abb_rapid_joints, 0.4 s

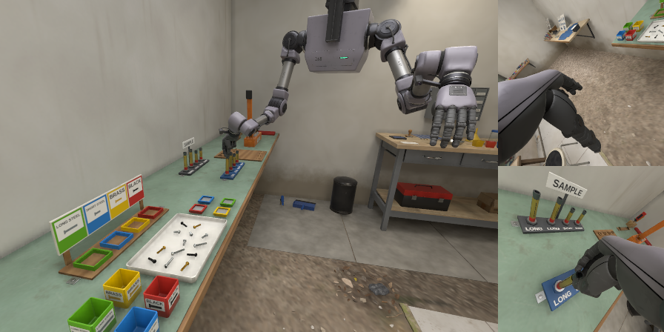R joints 8 7 71 -24 -98 123, 375 -427 120, 1 0 -100, -56 -83 -1, 11, tips 15 34 124, 22 60 125, 5 59 124, -12 43 55, -28 40 51. L joints 24 25 91 25 -79 1, 593 425 353, 0 0 -100, -100 0 0, 96, tips 15 12 123, 26 -105 124, 5 -106 125, -16 -106 122, -40 -102 103. Torso joints 717. Base. Camera 1376 327 464, -81 -50 -31, -53 85 2
T_ROB_R: MoveAbsJ [7.9,6.8,70.5,-24.0,-98.0,122.9], vmax, fine, tool0;
T_ROB_R: g_MoveTo 10.5;
T_ROB_R: Set_thumb [15.1,33.9,123.6];
T_ROB_R: Set_index [21.6,60.3,124.6];
T_ROB_R: Set_middle [5.0,58.5,124.4];
T_ROB_R: Set_ring [-11.8,42.9,55.5];
T_ROB_R: Set_little [-27.7,40.2,50.9];
T_ROB_L: MoveAbsJ [24.5,24.8,91.4,24.7,-78.7,0.6], vmax, fine, tool0;
T_ROB_L: g_MoveTo 96.0;
T_ROB_L: Set_thumb [15.0,12.0,123.1];
T_ROB_L: Set_index [25.9,-105.4,124.4];
T_ROB_L: Set_middle [5.0,-106.2,125.3];
T_ROB_L: Set_ring [-16.1,-106.3,121.7];
T_ROB_L: Set_little [-39.7,-102.0,103.2];
Set_torso [717.3];
Set_base [0.0,0.0,0.0];

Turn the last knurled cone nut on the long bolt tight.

T_ROB_R: MoveAbsJ [15.2,8.2,61.7,-14.8,-106.6,140.6], vmax, fine, tool0;
T_ROB_R: g_MoveTo 0.0;
T_ROB_R: Set_thumb [17.7,49.6,118.1];
T_ROB_R: Set_index [20.6,51.4,121.6];
T_ROB_R: Set_middle [5.0,50.8,121.5];
T_ROB_R: Set_ring [-11.6,42.3,56.0];
T_ROB_R: Set_little [-27.4,39.7,51.2];
T_ROB_L: MoveAbsJ [24.5,24.9,91.4,24.8,-78.8,0.6], vmax, fine, tool0;
T_ROB_L: Set_thumb [15.0,11.9,123.1];
Set_base [0.0,-0.1,0.0];
